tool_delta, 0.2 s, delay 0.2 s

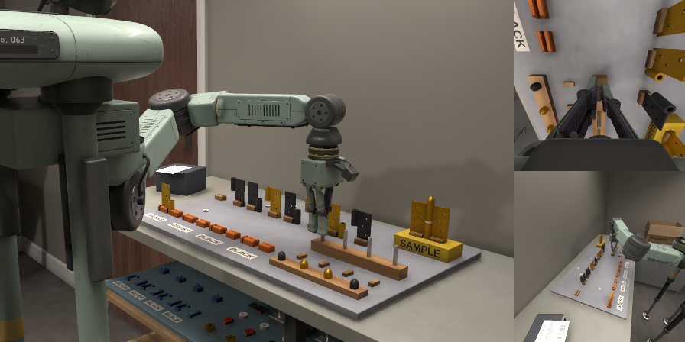R 142 354 1118, 0 100 0, 73 0 68, 7. Base. Camera 425, 0 21 98, 100 -2 0

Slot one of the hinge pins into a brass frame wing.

R500500490500500500493
